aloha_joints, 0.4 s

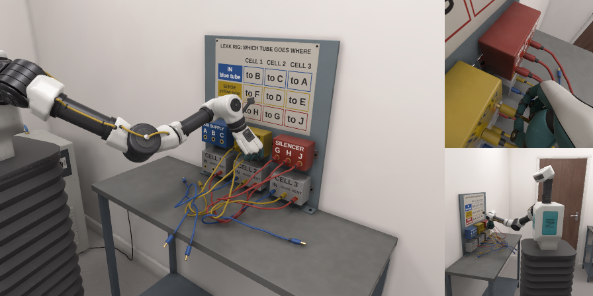R joints 35 45 64 20 -86 93, 493 -646 179, 41 22 -88, -21 -92 -33, 0, tips 17 36 105, 20 55 107, 7 45 62, -10 43 56, -22 42 50. Torso joints 443. Base. Camera -557 -994 636, 86 37 -36, 40 -91 1
[0.603, 0.789, 1.125, 0.348, -1.504, 1.616, 0.00, 0.017, 0.036, 0.105, 0.020, 0.055, 0.107, 0.007, 0.045, 0.062, -0.010, 0.043, 0.056, -0.022, 0.042, 0.050, 0.443, 0.000, 0.000, 0.000]

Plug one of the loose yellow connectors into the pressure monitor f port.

[0.672, 0.757, 1.054, 0.299, -1.491, 1.584, 0.00, 0.018, 0.044, 0.102, 0.021, 0.046, 0.103, 0.007, 0.045, 0.062, -0.010, 0.043, 0.056, -0.022, 0.042, 0.050, 0.443, 0.000, 0.000, 0.000]
